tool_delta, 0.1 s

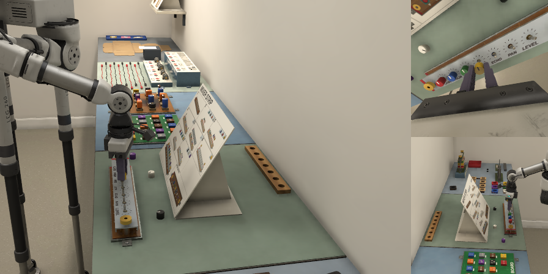R -212 584 1102, 0 100 1, -3 1 -100, 21. Base. Camera 670, 2 39 92, 100 -4 0

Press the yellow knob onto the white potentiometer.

R499501503500500500479 B500500500
